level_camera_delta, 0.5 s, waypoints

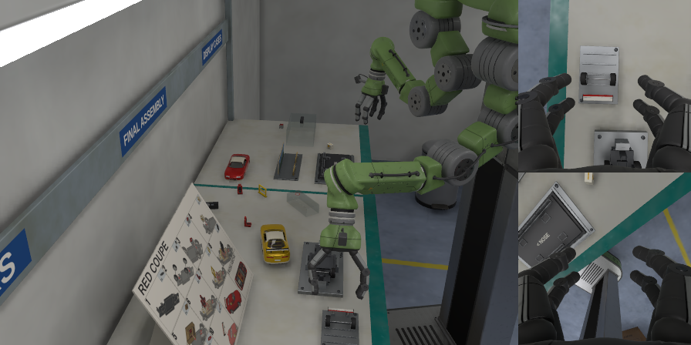R 409 715 1932, -10 100 0, 70 7 71, 72, tips 18 -44 147, 18 44 146, -18 44 146, -18 -44 146. L 178 789 1004, -7 89 -46, -99 0 14, 84, tips 18 50 146, 18 -50 146, -18 -50 146, -18 49 146. Base. Camera 875, 0 44 90, 100 0 0

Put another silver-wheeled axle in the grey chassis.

R500500500500500500501t500500499i500501500m500501500r500499500 L506524459499500500501t500499500i500500500r500499499 B500500500
